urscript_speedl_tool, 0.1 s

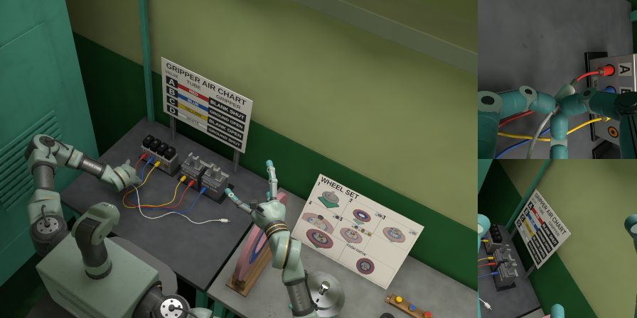R 148 1046 777, -29 7 95, 94 -13 30, 142, tips 0 -82 147, 71 41 147, -71 41 147. L -312 1570 1187, 2 73 68, 0 -68 73, 8, tips 0 12 131, 11 -5 132, -11 -5 132. Base. Camera 1637, 7 77 64, 100 -9 0

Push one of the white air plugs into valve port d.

speedl(in_tool([0.000, 0.000, 0.000, 0.00, 0.00, 0.00]), a=5) # right
rq_move(0) # right
set_thumb([0.000, 0.000, 0.000]) # right
set_index([0.000, 0.000, 0.000]) # right
set_middle([0.000, 0.000, 0.000]) # right
speedl(in_tool([-0.159, 0.019, -0.002, -0.17, -0.65, 0.59]), a=5) # left
rq_move(255) # left
set_thumb([0.000, 0.000, 0.000]) # left
set_index([0.000, 0.000, 0.000]) # left
set_middle([0.010, -0.010, 0.000]) # left
set_base([0.000, 0.000, 0.00])
